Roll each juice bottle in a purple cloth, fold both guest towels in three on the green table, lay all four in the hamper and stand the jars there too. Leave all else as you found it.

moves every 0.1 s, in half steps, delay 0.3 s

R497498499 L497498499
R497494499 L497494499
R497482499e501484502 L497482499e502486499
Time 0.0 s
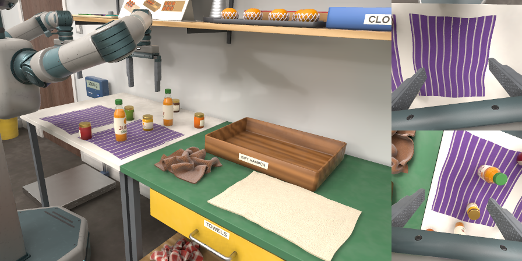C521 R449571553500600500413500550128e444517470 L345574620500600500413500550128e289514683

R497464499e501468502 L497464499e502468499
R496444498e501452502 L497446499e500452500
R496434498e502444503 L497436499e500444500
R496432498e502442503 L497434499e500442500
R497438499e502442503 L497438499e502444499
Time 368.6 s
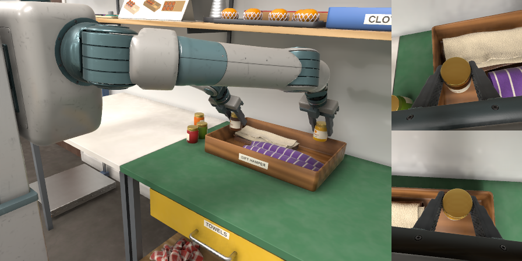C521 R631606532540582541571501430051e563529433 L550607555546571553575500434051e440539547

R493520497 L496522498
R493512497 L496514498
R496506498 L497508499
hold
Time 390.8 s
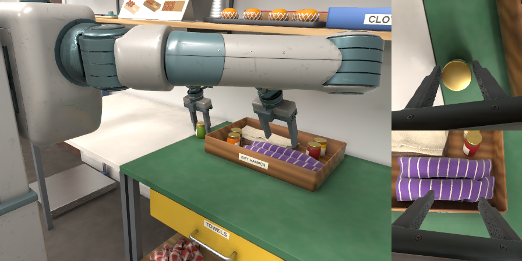C521 R577597487536586536571500430090e569516382 L511625574519596520574499433064e416540564

L497498499500500500494
hold
L497498499500500500494
hold
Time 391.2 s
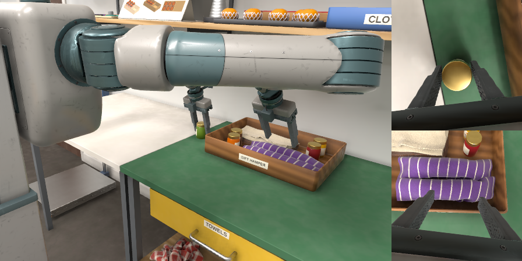C521 R577597487536586536571500430090e569516382 L511625574519596520574500433052e416540564

hold
hold
L497496499500500500494
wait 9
L499474498
L499452498
L500424490
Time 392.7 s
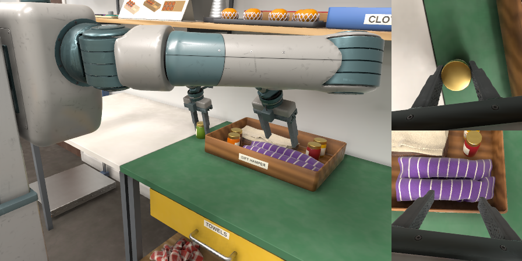C521 R577597487536586536571500430090e569516382 L511625574518596520574500433051e416540564

L500406483
L503394476
L509396470
L521422445
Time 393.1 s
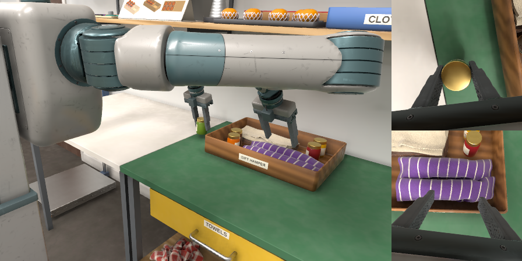C521 R577597487536586536571500430090e569516382 L512618573518596520574500433051e415537565

L534450419e551474475
L545472399e561482466
L551482390
L551492386
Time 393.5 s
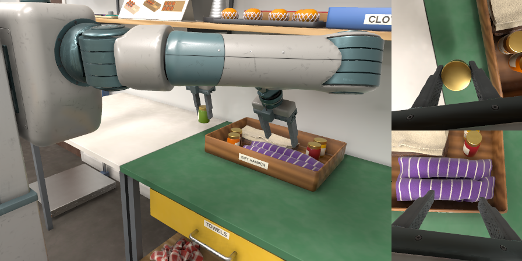C521 R577596487536586536571500429090e569516382 L515602565518596520574500433051e419528564

L549500384
L549508384
L548510390
L533506420
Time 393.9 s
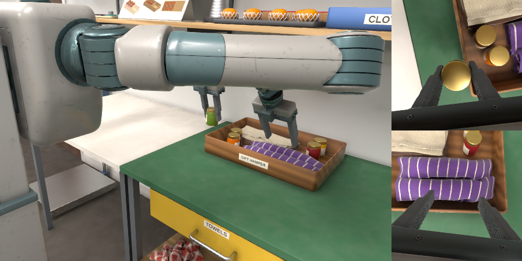C521 R578597487536586536571500429090e569516382 L523601550518596520574500433051e427526559

L517502454
hold
hold
hold
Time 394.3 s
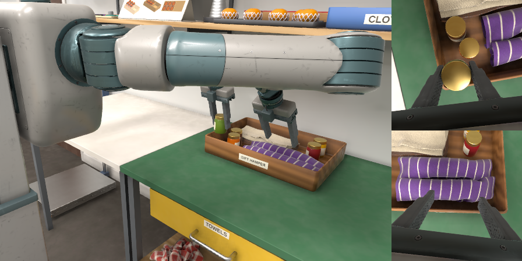C521 R578597487536586536571500430090e569516382 L530602534518596520574500433051e438528551

hold
hold
hold
hold
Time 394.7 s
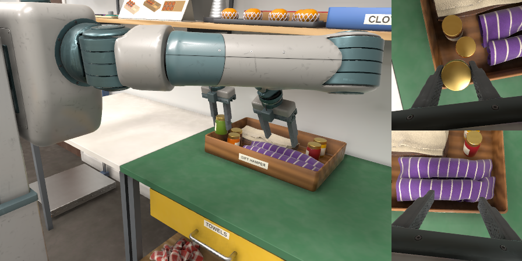C521 R577597487536586536571500430090e569516383 L531603533518596520574500433051e439529550

L496498501
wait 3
L499514491
L498536487
L498562487
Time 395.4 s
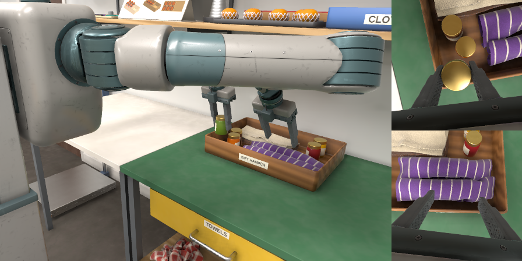C521 R577597487536586536571500430090e569516382 L531603533518596520574500433051e439529550

L499576491
L498582497e506548484
L497576499e504544485
L497556499e504532488
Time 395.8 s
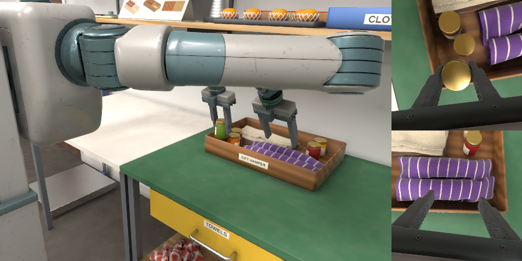C521 R577597487536586536571500430090e569516382 L531608531518596520574500433051e440532549

L496536498
L497520499
L496512498
L497506499
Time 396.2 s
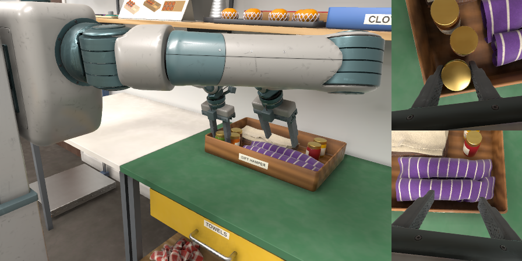C521 R577597487536586536571500430090e569516382 L531621531518596520574500433051e440539547

hold
hold
L497498499500500500510
L497498499500500500508
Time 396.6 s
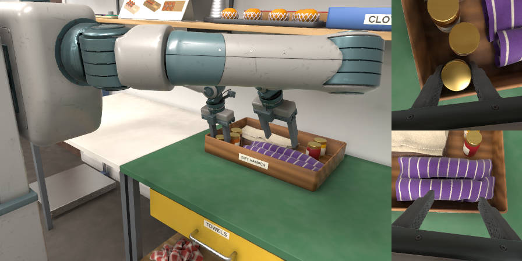C521 R577597487536586536571500430090e569516382 L531624531518596520574500433051e440541546

L497496499
L497496499500500500503
hold
L497492499
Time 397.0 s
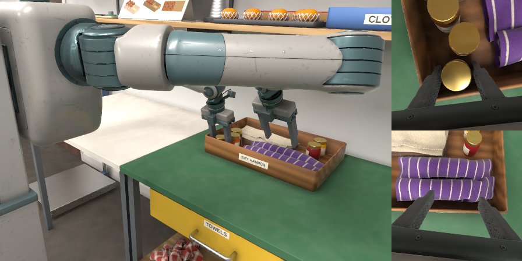C521 R577597487536586536571500430090e569516383 L531624531518596520574500433059e440541546

L495466496
L491438494500500500503
L490420492
L489416491500500500503
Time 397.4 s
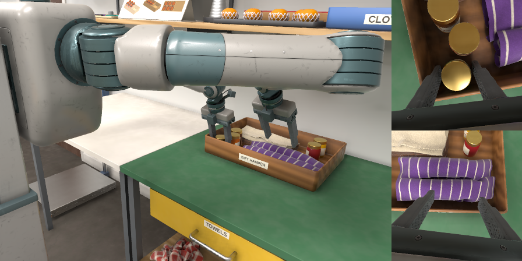C521 R577597487536586536571500430090e569516383 L531622531518596520574500433062e440540546

L490418490
L490424490
L493444493
L494468495500500500500
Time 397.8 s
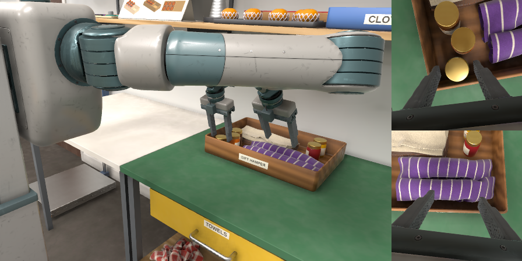C521 R577597487536586536571500430090e569516382 L529610529518596520574500433068e439533549

L496486498
hold
hold
hold
